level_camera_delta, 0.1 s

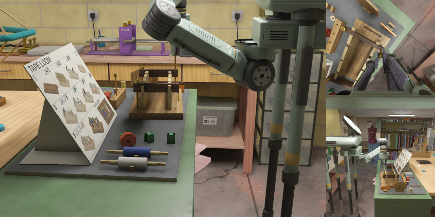R 48 240 1571, -6 99 9, 88 1 48, 10. Base. Camera 1306, 0 29 96, 100 0 0

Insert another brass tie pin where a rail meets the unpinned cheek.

R500519500500500500496 B500500500
